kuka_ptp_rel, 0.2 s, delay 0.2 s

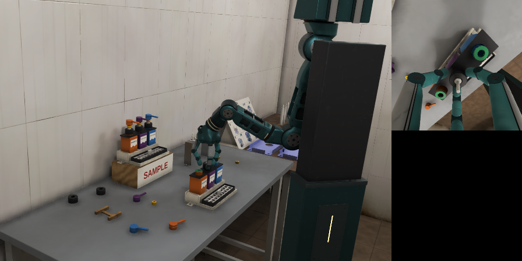R joints -73 1 116 -13 -79 -163, 206 337 138, 0 0 -100, -59 -81 0, 37, tips 0 -28 153, 25 15 153, -21 12 153. Torso joints 836. Base. Camera -1226 788 702, 93 -26 -28, -25 -97 6

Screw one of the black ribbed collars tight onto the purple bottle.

PTP_REL {A1 -4.36, A2 2.80, A3 -3.45, A4 -14.84, A5 -9.29, A6 22.96}
GRIP(15.8)
SET_thumb({thumb_x 0.0, thumb_y 2.3, thumb_z -1.2})
SET_index({index_x -3.3, index_y -1.9, index_z -1.8})
SET_middle({middle_x 3.5, middle_y -1.5, middle_z -1.7})
